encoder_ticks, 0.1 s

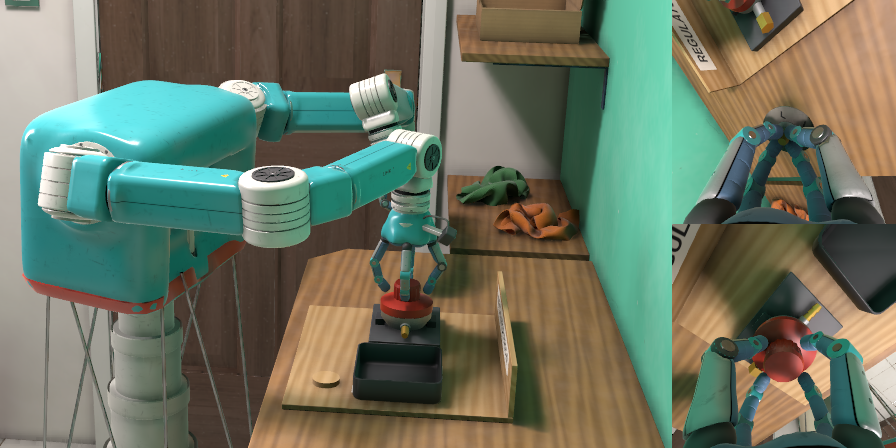R joints 92 25 -69 79 90 -95 -120, 481 -20 925, 0 -1 -100, -98 -21 0, 51, tips 0 -32 123, 32 0 123, 0 32 123, -32 0 123. L joints 70 58 -44 130 -105 99 -69, 425 187 974, 39 -9 -92, -81 -52 -29, 8, tips 0 10 123, 10 0 123, 0 -11 124, -11 0 123. Torso joints 373. Base. Camera 917 -1577 1560, -32 89 -32, 94 34 2
3096,2327,1267,2947,3070,968,685,51,0,-32,123,32,0,123,0,32,123,-32,0,123,2847,2709,1546,3527,855,3170,1261,8,0,10,123,10,0,123,0,-11,124,-11,0,123,373,0,0,2048

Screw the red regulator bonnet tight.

3096,2327,1267,2946,3071,967,685,45,0,-28,123,27,0,123,0,27,123,-28,0,123,2847,2709,1546,3527,855,3170,1261,0,1,4,119,0,-1,118,2,-1,119,0,-1,118,373,0,0,2048
